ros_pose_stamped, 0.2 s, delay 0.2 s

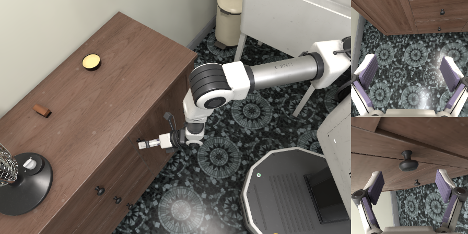R 680 -258 668, 85 -17 -49, -52 -35 -78, 82. L 656 260 880, 64 -35 -68, -66 -71 -26, 96. Camera 536 122 1638, 2 -44 -90, -99 13 -8
right_pose: {position: {x: 0.6804, y: -0.2579, z: 0.6676}, orientation: {x: -0.686, y: 0.525, z: -0.451, w: 0.223}}
right_gripper: {position: 0.0822}
left_pose: {position: {x: 0.6564, y: 0.2602, z: 0.8801}, orientation: {x: 0.834, y: -0.382, z: 0.397, w: 0.025}}
left_gripper: {position: 0.0960}

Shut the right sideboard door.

right_pose: {position: {x: 0.6170, y: -0.2338, z: 0.6959}, orientation: {x: -0.687, y: 0.525, z: -0.451, w: 0.223}}
right_gripper: {position: 0.0960}
left_pose: {position: {x: 0.6561, y: 0.2606, z: 0.8802}, orientation: {x: 0.834, y: -0.382, z: 0.397, w: 0.025}}
